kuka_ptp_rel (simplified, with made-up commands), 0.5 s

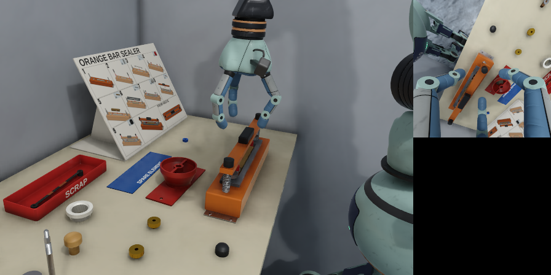R joints -31 -3 127 -7 48 25, 279 166 225, 0 0 -100, 99 16 0, 70, tips 0 -43 146, 37 21 146, -37 22 146. Torso joints 212. Base. Camera 51 748 437, 42 -82 -38, -88 -48 7

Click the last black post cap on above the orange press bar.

END
